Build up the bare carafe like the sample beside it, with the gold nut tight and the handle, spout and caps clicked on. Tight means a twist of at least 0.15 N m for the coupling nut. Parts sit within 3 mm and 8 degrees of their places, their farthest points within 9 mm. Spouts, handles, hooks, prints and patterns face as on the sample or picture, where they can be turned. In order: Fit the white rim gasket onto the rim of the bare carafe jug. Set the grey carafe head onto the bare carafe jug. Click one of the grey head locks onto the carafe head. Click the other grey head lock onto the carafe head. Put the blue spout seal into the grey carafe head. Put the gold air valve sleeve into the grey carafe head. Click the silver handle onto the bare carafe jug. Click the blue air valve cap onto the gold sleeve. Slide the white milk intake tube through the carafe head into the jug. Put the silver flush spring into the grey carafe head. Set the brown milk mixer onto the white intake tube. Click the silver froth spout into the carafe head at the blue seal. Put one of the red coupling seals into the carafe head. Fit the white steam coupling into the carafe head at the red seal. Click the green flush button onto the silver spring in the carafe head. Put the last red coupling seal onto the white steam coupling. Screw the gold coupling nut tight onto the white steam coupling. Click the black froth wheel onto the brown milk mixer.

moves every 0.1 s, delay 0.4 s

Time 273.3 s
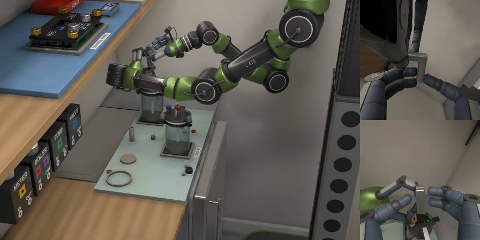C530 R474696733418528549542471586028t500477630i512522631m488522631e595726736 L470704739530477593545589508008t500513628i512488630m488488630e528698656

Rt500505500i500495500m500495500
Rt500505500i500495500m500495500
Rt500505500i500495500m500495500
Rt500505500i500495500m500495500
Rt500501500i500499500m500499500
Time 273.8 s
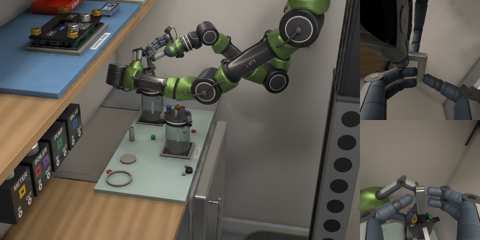C530 R473696733418528549542471586022t500480630i512519631m488519631e595726736 L471704739530476593545589508008t500513628i512488630m488488630e528698656

Rt500503498i500498498m500498498
Rt500505496i500496497m500496497
Rt500507495i500495497m500495497
hold
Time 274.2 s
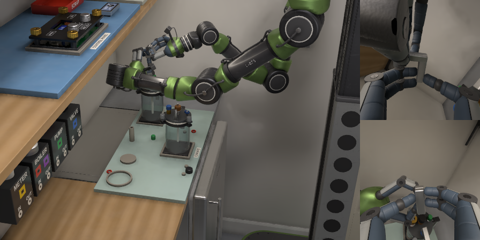C530 R474696733418528549542471586013t500485630i512515631m488515631e595726736 L471704739530476593545589508008t500513628i512488630m488488630e528698656

Ri500495498m500495498
Rt500506497
hold
hold
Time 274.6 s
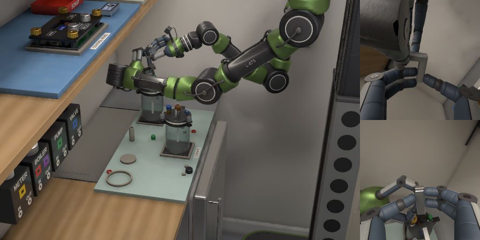C530 R473696733418528549542471586012t500486629i512514630m488514630e595726736 L471704739530476593545589508008t500513628i512488630m488488630e528698656

L501499499t500498499i500502499m500503499
Lt500501500i500501500m500501500
Lt500502500i500498500m500498500
L501500497t500503500i500497500m500497500
L499502490t500503500i500496500m500496500
R502499499 L495505480t500503500i500496500m500496500
R503497497499500499500 L491508469t500503500i500496500m500496500
R506495493498500497500 L488512459498500501500
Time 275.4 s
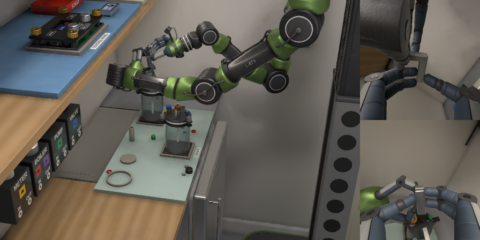C530 R473696733418528549542471586011t500486629i512514630m488514630e595726736 L470704739530476593545589508010t500515629i512487630m488487630e528698656

R510496486495500492500 L485518451494499504500
R516499477493500487500 L482525445488499507500
R521503469490500483500 L481532444483498510500
R525507465488500480500 L481535444479498513500
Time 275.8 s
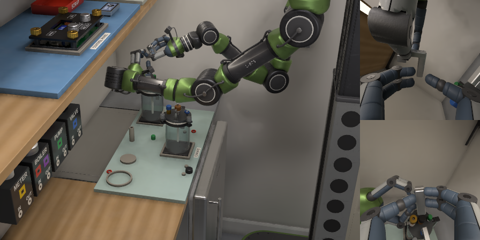C530 R474696733418528549542471586011t500486629i512514630m488514630e595726736 L469706734529477593545589508018t500518629i512483630m488483630e527698654

R527510462487499479500 L481538446477498514500
R528514462487499478500 L482538446475498515500
R527517462487499478500 L483538447473499515500
R527521462486499477500 L485538446472499516500t500501501i500499501
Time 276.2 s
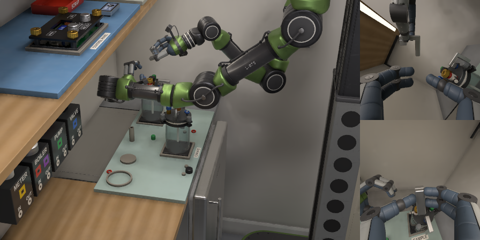C530 R478696727422541547538472588011t500486629i512514630m488514630e591725734 L463714717529488595540592499021t500519629i512482630m488481630e525697647

R527523462486499477500 L487537445471500515500
R527525462486499478500 L489534443471500514500
R527526462486499478500 L492531441470500513500
R527527462486499478500 L494528439469500512500
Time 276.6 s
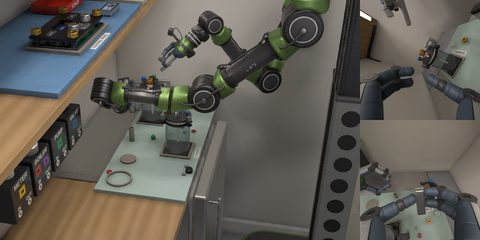C530 R486701714434564539531476592011t500486629i512514630m488514630e585723729 L457727700527518595525594475021t500519629i512481630m488481630e524697641

R527526462486499478500 L498524437469500510500
R526525463486499478500 L501520437468500509500
R525525464486499479500 L504516437468499508500
R524525467487499480500 L506513438467499508500
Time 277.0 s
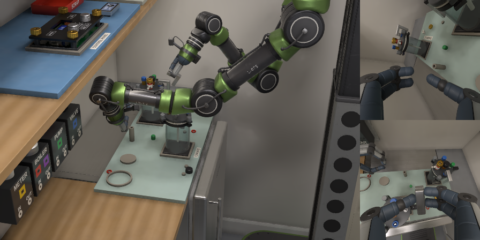C530 R495709702452584527525484595011t500486629i512514630m488514631e582721727 L453740681521551584511584446022t500520630i512481631m488481630e525699637

R521526472489499483500t500505498i500494497m500494497 L509511440467499508500
R516526479492499487500 L511510442467499507500
R510523487494499492500 L512508446468498507500
R506518494 L512507451470498506500
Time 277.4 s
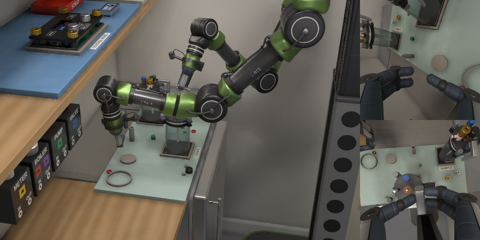C530 R504718689474596513521493597011t500486629i512514630m488514631e581721725 L452748659514578561504561421022t500520630i512481631m488481630e529703636

R503512499 L511505460474498506500
R502507501 L509505468479499505500
R501504501 L507505479485500503500
L505505488491500502500
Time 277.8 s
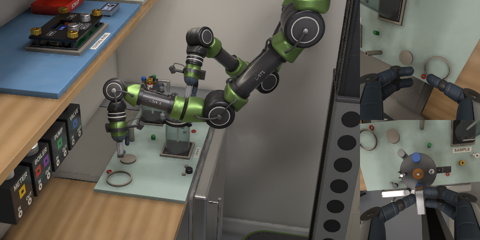C530 R510727681490599503520499598011t500486629i512514630m488514630e583721725 L454752639507595529501529404022t500520630i512481631m488481630e536709635

L503504494495500501500
hold
hold
hold
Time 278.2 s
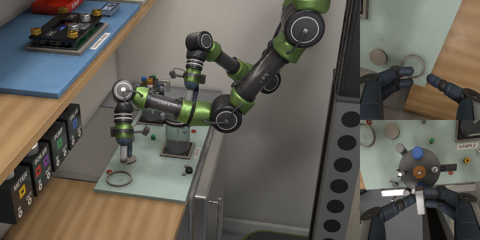C530 R510730680492600501519500598011t500485629i512514630m488514630e584722726 L457754627501600505502505400022t500520630i512481631m488481630e541713636

L501500501
hold
hold
hold
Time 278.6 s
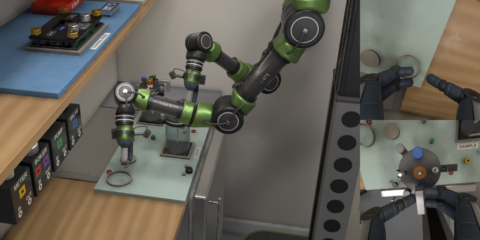C530 R510730680492600501519500598011t500485629i512514630m488514630e584722726 L458755625500600500502500400022t500520630i512481631m488481630e542713636

hold
hold
hold
R502499502
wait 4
R501501501t500508495i500493497m500493496
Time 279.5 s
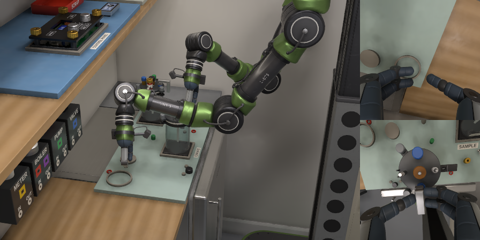C530 R510730680492600501519500598011t500485629i512514630m488514630e584722726 L457756625500600500502500400022t500520630i512481631m488481630e542713636

R501503502499499498500
R501505503498498497500t500509495
R501506503t500508496
R501506502
R501507502
R501507501
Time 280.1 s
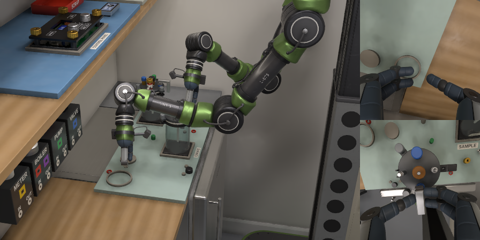C530 R510731680492600501519500598011t500486629i512514630m488514630e585722727 L457756625500600500502500400022t500520630i512481631m488481630e542713636

R501507501
R501508501
R501510501 L501499501
R501511501
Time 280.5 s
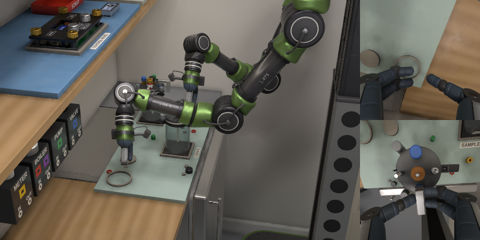C530 R510733681494600499518502598011t500486628i512514630m488514630e585722727 L457756625500600500502500400022t500520630i512481631m488481630e542713636

R501509501
L501499501
hold
hold
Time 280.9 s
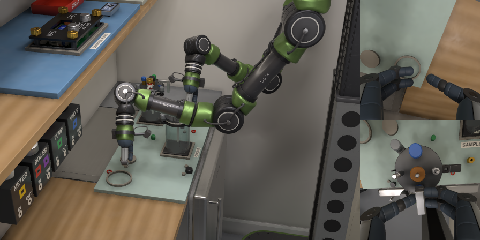C530 R510734681494600499518502598011t500486628i512514630m488514630e586723728 L458756625500600500502500400022t500520630i512481631m488481630e542713636

R501501501t500505498i500495499m500495498
R501499501t500502500i500498500m500498500
R501498501t500499500i500501500m500501500
R501497501t500498500i500502500m500502500
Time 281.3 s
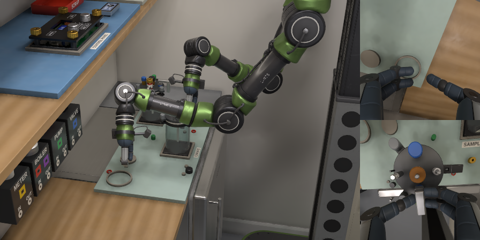C530 R510736681494600499518502598011t500486628i512514629m488514630e586723728 L458755625500600500502500400022t500520630i512481631m488481630e542713636

R502492501t500497500i500503500m500503500
R502487501i500503500
R502484501m500502500
R501486501t500498500
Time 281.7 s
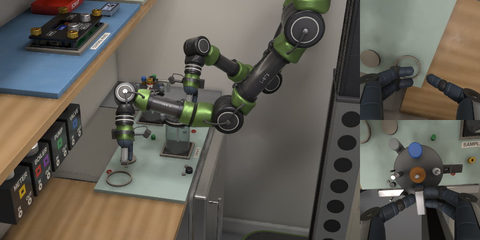C530 R510735681494600499518502598013t500485629i512515630m488515630e586723728 L457756625500600500502500400022t500520630i512481631m488481630e542713636

R501490500m500502500
R501494501
R500498507503500497500t500499500
R498500512507500495500i500501500
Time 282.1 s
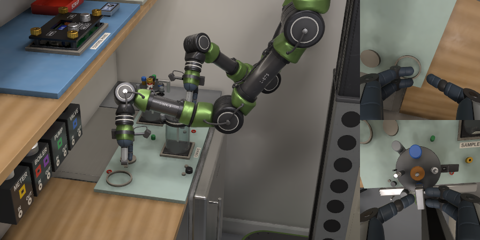C530 R510732681494600500518501598018t500482629i512518630m488517630e585722727 L457756625500600500502500400022t500520630i512481631m488481630e542713636

R497501514508500494500
R498501512507500494500
R499500508
hold
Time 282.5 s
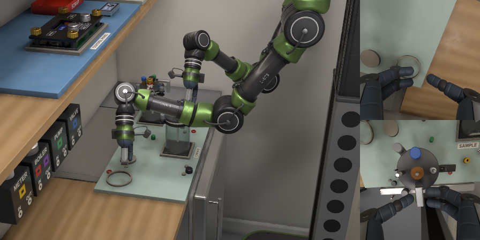C530 R510730682496600501518500598021t500481629i512518630m488519630e583722727 L457756625500600500502500400022t500520630i512481631m488481630e542713636

hold
hold
hold
R501504500
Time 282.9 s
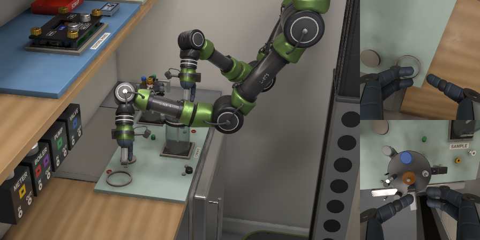C530 R509731686502600508517492598022t500480629i512519630m488519630e579720726 L457756625500600500502500400022t500520630i512481631m488481630e542713636

R501508500
R502512501
R502513501t500499501
R502516502501500500500
R502518502t500496504
R502518503t500494506i500500501
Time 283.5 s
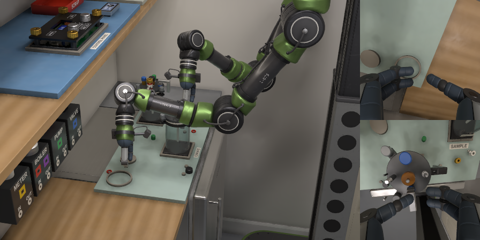C530 R509731686502600508517492598021t500481629i512519630m488519630e579720726 L457756625500600500502500400022t500520630i512481631m488481630e542713636

R503514504
R503506506t500491509
R503497507t500489510
R503490506t500488511
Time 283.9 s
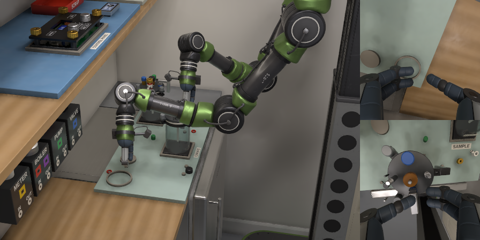C530 R509733685500600507517493598017t500484624i512519630m488519630e580720726 L458755625500600500502500400022t500520630i512481631m488481630e542713636

R503487505t500489509
R503489503t500491507
Rt500494503
Rt500503498
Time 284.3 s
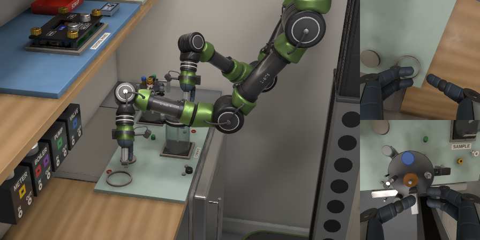C530 R509733685500600508517492598019t500483626i512519631m488519630e580720726 L458756625500600500502500400022t500520630i512481631m488481630e542713636

R502498500t500506495
Rt500507495
hold
R498496503499498501500t500500498i500502500m500502500 L500498502499500500500
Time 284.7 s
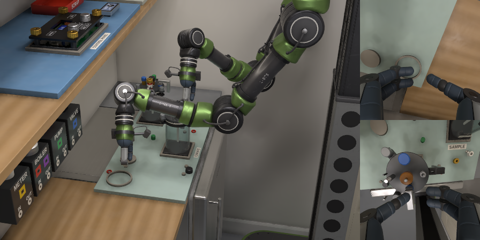C530 R509730687501600508517491598029t500473635i512519631m488519630e579720726 L457756625500600500502500400022t500520630i512481631m488481630e542714636

R494490505498495503500 L498497504499502500500
R485488511497487508500 L494499509498505501500
R475492517496478514500 L488505517497509502500
R466499523496470519500 L482514525495514502500
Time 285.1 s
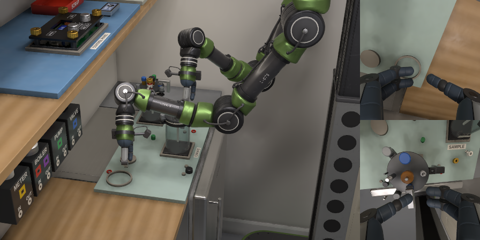C530 R509729686501600509517491598023t500479630i512519631m488519630e579720726 L458755625500600500502500400022t500520630i512481631m488481630e542713636

R462506527497465523500 L475522532494518502500
R461511528499462525500 L472526536493521502500
R463515527502461526500 L472527537493521502500
R465519526505461526500 L474525534493520502500
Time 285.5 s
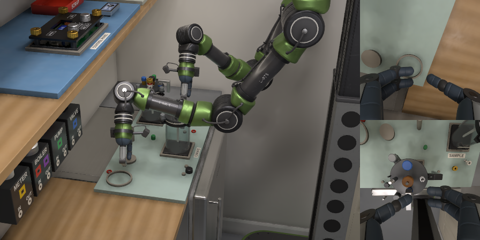C530 R505726689494600506506494600026t500478629i512521631m488521630e577719727 L456756627500600499498499400022t500520630i512481631m488481630e542713637

R469521525508461526500 L478522529494517501500
R473523524512461525500 L484518522496513501500
R477525523515462525500 L491515514498508501500
R482526523518462523500 L496511507
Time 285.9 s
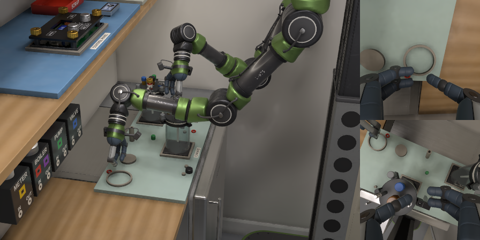C530 R491729697468594496468493594026t500478629i512521631m488521630e576720732 L447763637497600491477491403022t500520630i512481631m488481630e538710643

R488528522521462521500 L499507503
R493527521523463518500 L500504501
R498527521526463516500
R504526520528463513500
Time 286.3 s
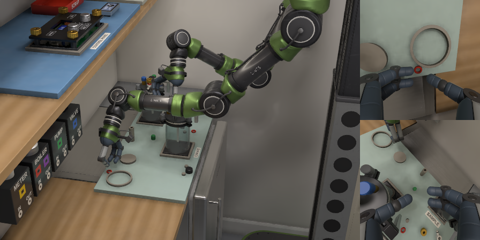C530 R481736705446583487436470571026t500478629i512521631m488521630e578721735 L440770645495599486462486409022t500520630i512481631m488481630e533705648

R509525520529463509500
R513523520530464506500
R517521520530464503500
R519519520530463501500
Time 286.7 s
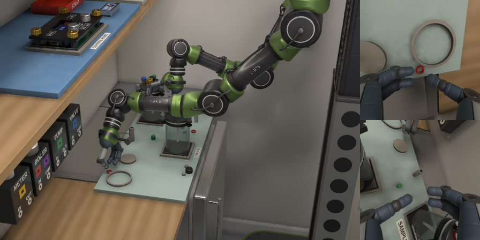C530 R477745712435574480425442530026t500478629i512521631m488521630e581722737 L439773646494599487461485409022t500520630i512481631m488481630e532704648

R520516521530463498500
R521514522529462496500
R522513522528462494500
R522511523526461493500
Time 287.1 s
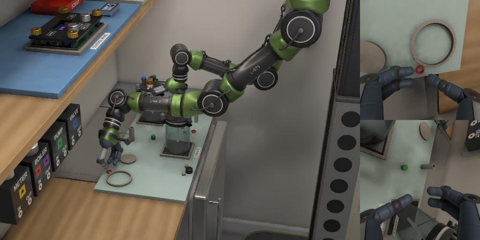C530 R480753718437575478428433479026t500478629i512521631m488521630e585723737 L439773646494599487461485409022t500520630i512481631m488481630e532704648

R522511523524460492500
R521509524522459491500
R520508525520458490500
R519507526518458489500
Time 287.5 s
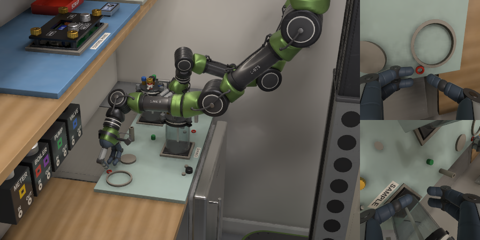C530 R486758725448583479447450432026t500478629i512521631m488521630e589725737 L439773646494599487461485409022t500520630i512481631m488481630e532704648

R518506527516457489500
R516506528514456489500
R516506528512456488500
R514506528509456488500
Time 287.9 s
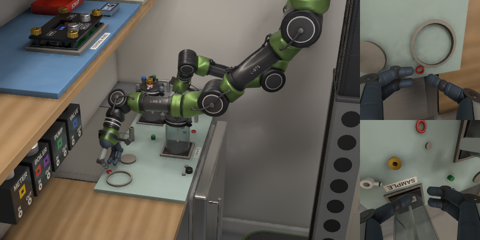C530 R493762733466592482481474405026t500478629i512521631m488521630e593726738 L439773646494599487461485409022t500520630i512481631m488481630e532704648

R512506529507456488500
R510507528504458489500
R508508526502462490500
R505509521501470492500
